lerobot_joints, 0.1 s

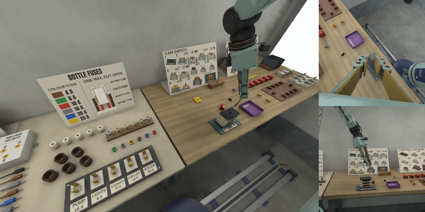R joints -14 17 115 -31 57 121, 631 -1 224, 3 -44 -90, -100 -5 -1, 23. Torso joints 22. Base. Camera 55 238 602, 65 24 -72, 35 -94 0
{"j1.pos": -14.1, "j2.pos": 16.8, "j3.pos": 115.4, "j4.pos": -31.4, "j5.pos": 57.2, "j6.pos": 120.8, "grip.pos": 13, "t1.pos": 22.2, "forward.pos": 0.0, "left.pos": 0.0, "turn_left.pos": 0.0}

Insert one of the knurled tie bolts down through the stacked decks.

{"j1.pos": -15.8, "j2.pos": 18.7, "j3.pos": 115.6, "j4.pos": -35.5, "j5.pos": 60.0, "j6.pos": 126.6, "grip.pos": 10, "t1.pos": 22.2, "forward.pos": 0.1, "left.pos": 0.0, "turn_left.pos": 0.0}
